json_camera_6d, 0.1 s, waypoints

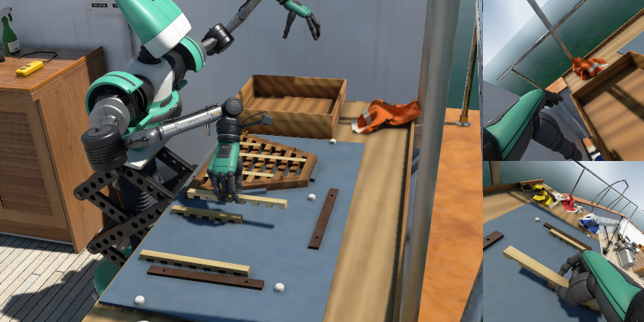R -13 88 1391, 19 88 43, -35 47 -81, 0, tips 15 33 124, 22 62 125, 6 34 76, -13 62 122, -19 33 63. L 219 -463 2027, 5 88 48, -95 -11 30, 96, tips 15 12 123, 21 -106 124, 4 -106 125, -12 -107 122, -28 -104 102. Base. Camera 1677, -6 -88 -48
{"right": {"position": [-0.013, 0.088, 1.391], "rotation": [0.916, -0.005, -0.401, -0.352, 0.469, -0.810], "gripper": 0.000, "thumb": [0.015, 0.033, 0.124], "index": [0.022, 0.062, 0.125], "middle": [0.006, 0.034, 0.076], "ring": [-0.013, 0.062, 0.122], "little": [-0.019, 0.033, 0.063]}, "left": {"position": [0.219, -0.463, 2.027], "rotation": [-0.318, 0.469, -0.824, -0.947, -0.108, 0.304], "gripper": 0.096, "thumb": [0.015, 0.012, 0.123], "index": [0.021, -0.106, 0.124], "middle": [0.004, -0.106, 0.125], "ring": [-0.012, -0.107, 0.122], "little": [-0.028, -0.104, 0.102]}, "base": [0.000, 0.000, 0.000]}

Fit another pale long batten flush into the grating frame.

{"right": {"position": [0.000, 0.063, 1.434], "rotation": [0.913, -0.002, -0.407, -0.360, 0.461, -0.811], "gripper": 0.000, "thumb": [0.015, 0.041, 0.122], "index": [0.021, 0.055, 0.123], "middle": [0.006, 0.034, 0.076], "ring": [-0.012, 0.061, 0.122], "little": [-0.019, 0.033, 0.063]}, "left": {"position": [0.219, -0.464, 2.026], "rotation": [-0.318, 0.470, -0.823, -0.946, -0.106, 0.306], "gripper": 0.096, "thumb": [0.015, 0.012, 0.123], "index": [0.021, -0.106, 0.124], "middle": [0.004, -0.106, 0.125], "ring": [-0.012, -0.107, 0.122], "little": [-0.028, -0.104, 0.102]}, "base": [0.000, 0.000, 0.000]}
